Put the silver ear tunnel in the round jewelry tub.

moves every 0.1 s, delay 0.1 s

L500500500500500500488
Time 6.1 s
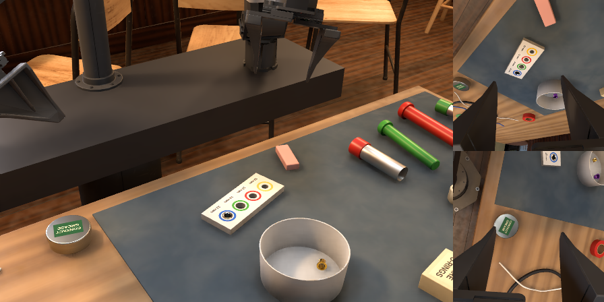C533 R450582393551586500561464429075 L524588436478593471598521494075

L499501492499499498500
L497503478498498496478
L492507460497497493500
L483513440496498490488
L475517423495499489500
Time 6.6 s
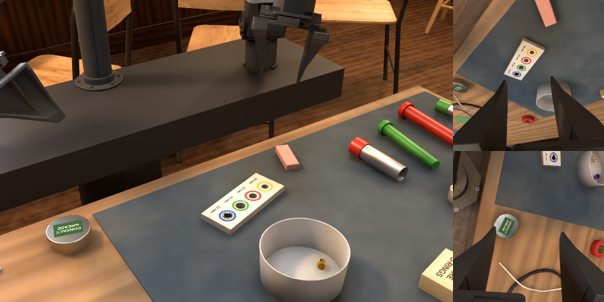C533 R450582393551586500561464429075 L523590434480594473598519494041

L469521413493500488488
L465526411493500489500
L464533412493501489500
L466538420493502490500
L470544429494502490500
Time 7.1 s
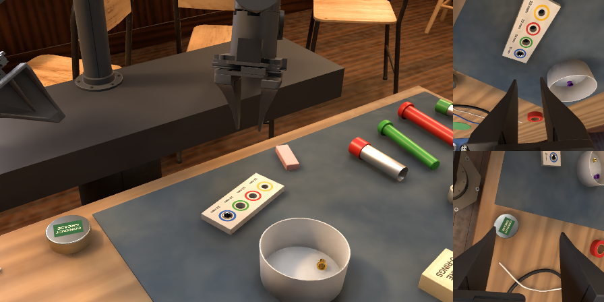C533 R450582393551586500561464429075 L513597412488595471599510490027

L476548446495502491500
L483551466498502493497
L490546482500501495497
L495537493501500496500
L497526496
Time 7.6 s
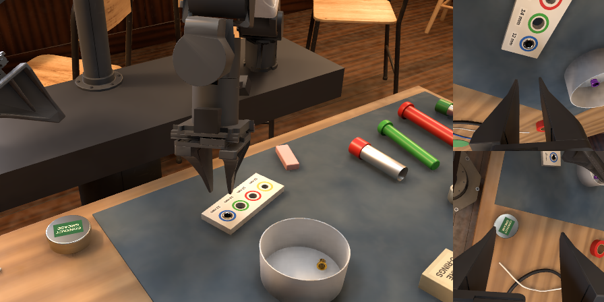C533 R450582393551586500561464429075 L504614396495596471599501485024

hold
L498513501501500499500
hold
L499512503502500499500
L499515505503500501500
L500520507503501504500
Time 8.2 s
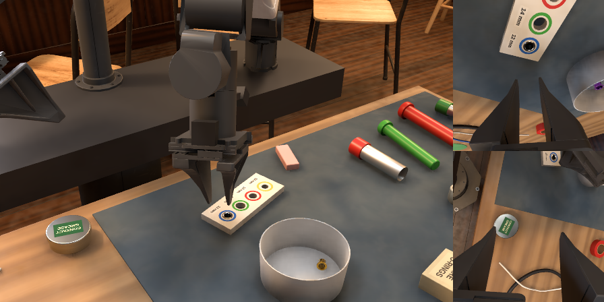C533 R450582393551586500561464429075 L504616395496595470599500486024

L502524510504501506500
L504528514506500507500
L505528514506500506500
L507525512
L505521509504500503500
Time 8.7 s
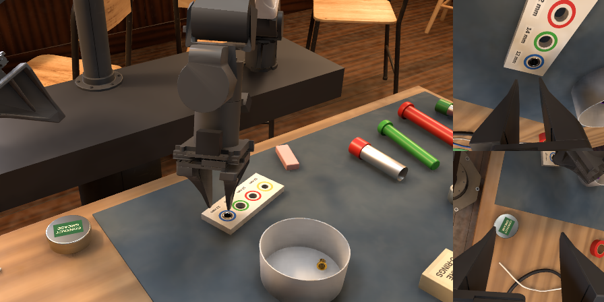C533 R450582393551586500561464429075 L505621398492596474599505486024

L503517507
hold
hold
hold
hold
hold
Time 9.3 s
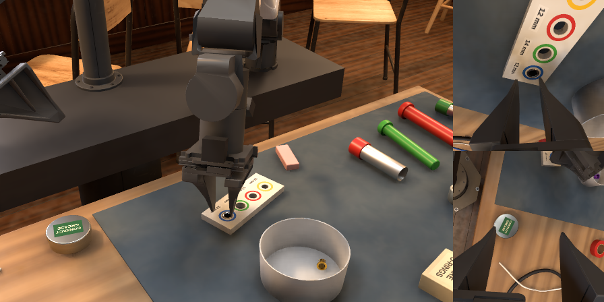C533 R450582393551586500561464429075 L505623399490596475599507486024

L503513503
L504514503
L504516503503499501500
L504517504
L504518506504500501500
L504522511506500500500
L506535524512500499500
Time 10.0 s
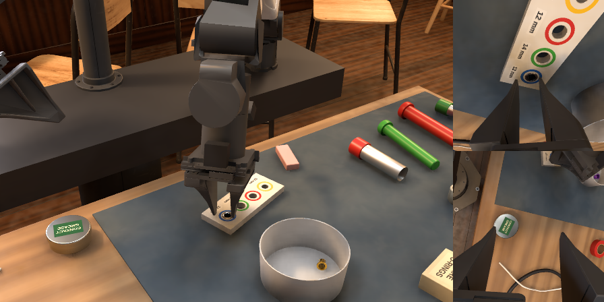C533 R450582393551586500561464429075 L506624399490597476599507487024

L508548538517500497500
L509551541519500497500
hold
hold
L508550541519500498489
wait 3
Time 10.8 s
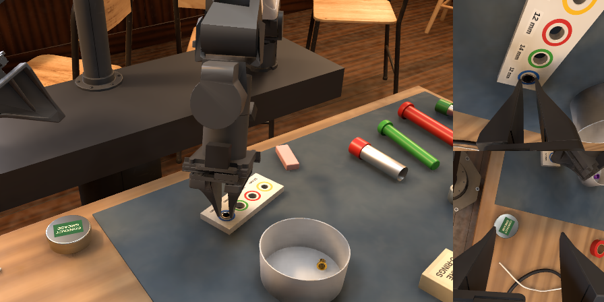C533 R450582393551586500561464429075 L506625399491597476599506487015

L506549540518500498500
L505543534516500499500
L503536527512500499500
L502529521510500500500
L501521514506500501500
L500507506502500501500
L499493499498500502500
L500488498496500502500
L500485498
L501481498495500501500
L501478498494500501500
L501476499494500501500
L501477500494500501500
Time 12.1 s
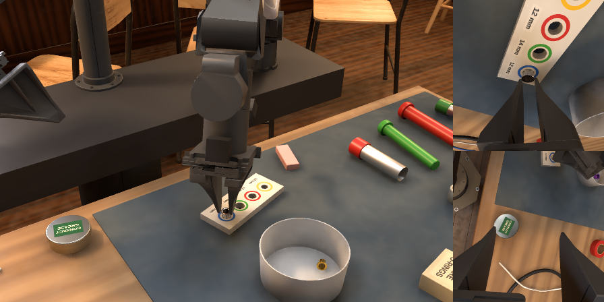C533 R450582393551586500561464429075 L506622398490596473599507487014

L501481500
hold
hold
hold
L504493503502499500500
L509489502504498498500
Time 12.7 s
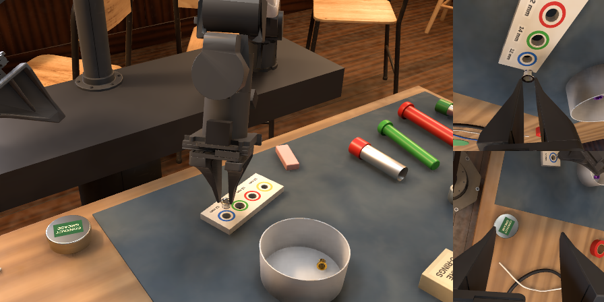C533 R450582393551586500561464429075 L506618398489595470599507486014

L519477496505495497500
L530464485504493495500
L542459466500490495500
L552467454498489494500
L558488451498487494500
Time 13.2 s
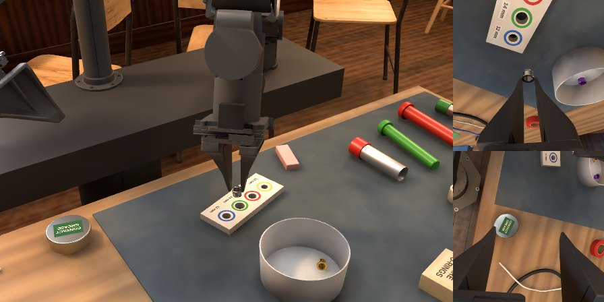C533 R450582393551586500561464429075 L510610394492595470599505490014

L559513453499487494500
L549541462500488495500
L537560471499490496500
L523567484500493497500
L513563491500495498500
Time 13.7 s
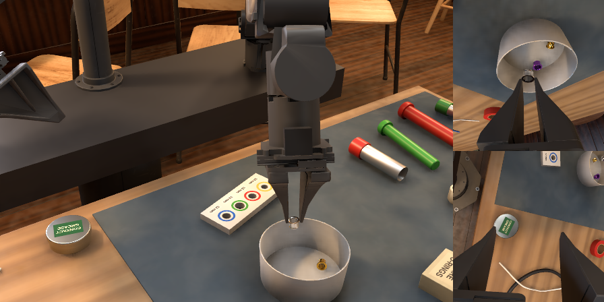C533 R450582393551586500561464429075 L527612377501594465600500505014

L507552498501496499500
L504542503502497500500
L504530503
hold
hold
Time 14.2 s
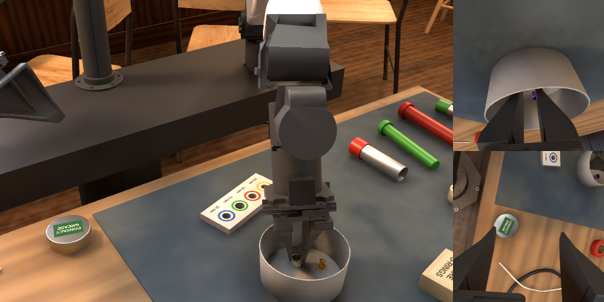C533 R450582393551586500561464429075 L529625376503594466600500507014

hold
L503514503501498500509
hold
L503514503
hold
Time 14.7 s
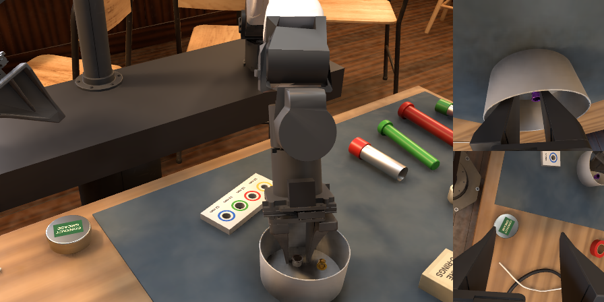C533 R450582393551586500561464429075 L529625376503594465600500507023

L503508502
L503490500500499499500
L503468498498499499500
L502451502499499499500
L502436507500499499505
L501422510
L501415516497499499527
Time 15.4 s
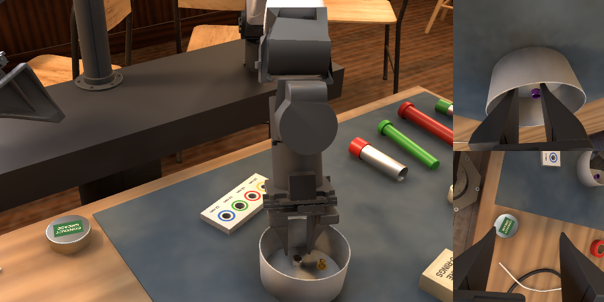C533 R450582393551586500561464429075 L529623377503594467600500507025

L500420525497499499500
L499432534498499499524
L499448534498499499500
L499465532
L500482527
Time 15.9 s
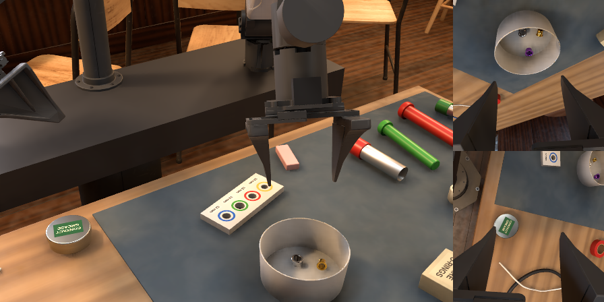C533 R450582393551586500561464429075 L528597382503592460600500507075

hold
hold
hold
hold
hold
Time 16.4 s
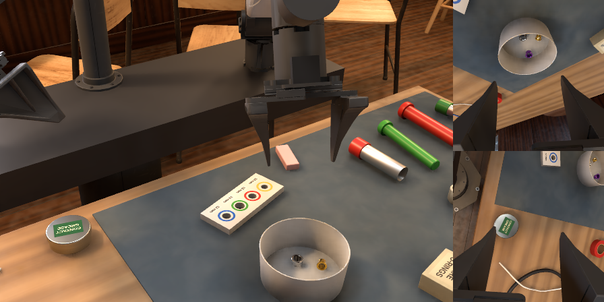C533 R450582393551586500561464429075 L528595387503592461600500507075

hold
hold
hold
hold
hold
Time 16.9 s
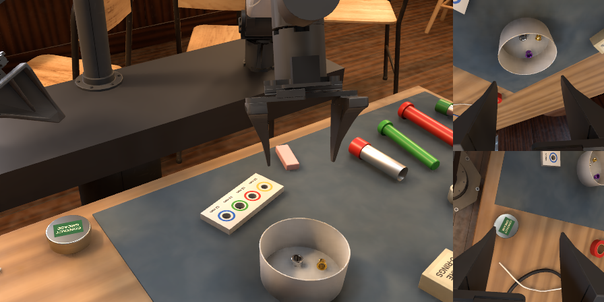C533 R450582393551586500561464429075 L528595387503592461600500507075

hold
hold
hold
hold
hold
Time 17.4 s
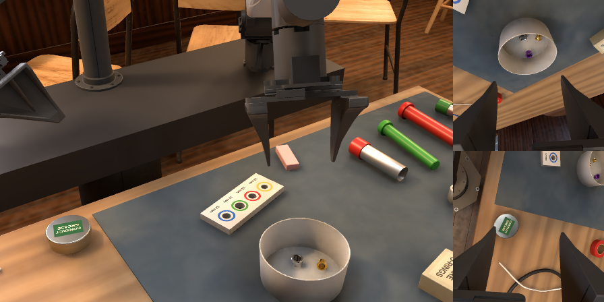C533 R450582393551586500561464429075 L528595387503592461600500507075

done
